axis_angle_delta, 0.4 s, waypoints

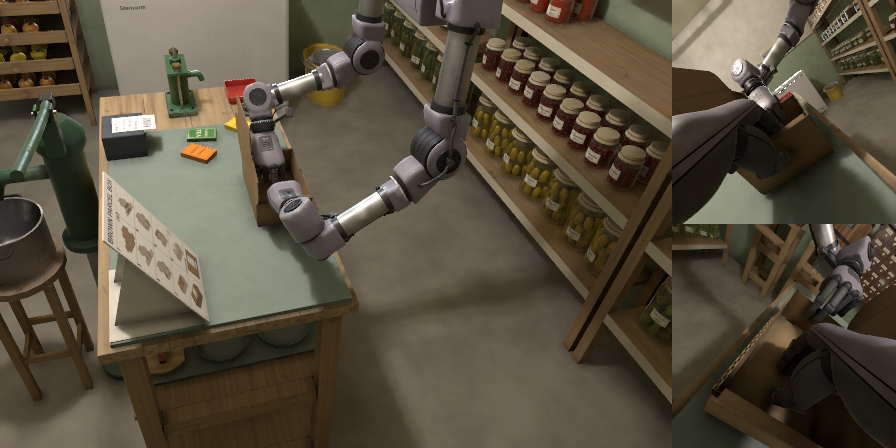R 334 -49 829, -2 -2 -100, -1 100 -2, 28, tips 16 24 124, 22 66 125, 5 68 124, -11 41 64, -27 38 58. L 334 102 857, -1 -45 -89, 2 89 -45, 4, tips 15 -43 122, 22 -61 125, 5 -61 125, -12 -43 56, -28 -40 51. Base. Camera 589 1114 1726, -26 -71 -66, -95 30 6

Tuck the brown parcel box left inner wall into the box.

right position: -0.5 -0.3 -1.1; rotation: -0.81 0.55 0.21 0.5; gripper: 3.1; thumb: -0.1 0.0 0.0; index: 0.0 0.4 0.1; middle: 0.0 0.1 0.1; ring: 0.0 0.0 -0.1; little: 0.0 0.0 0.0
left position: -0.1 -0.2 0.0; rotation: 1.00 -0.03 0.00 15.0; gripper: 0.0; thumb: 0.6 -3.3 -1.9; index: -0.2 1.9 -0.8; middle: 0.0 1.6 -0.8; ring: 0.0 0.0 0.0; little: 0.0 0.0 0.0
base: 0.0 0.0 0.0
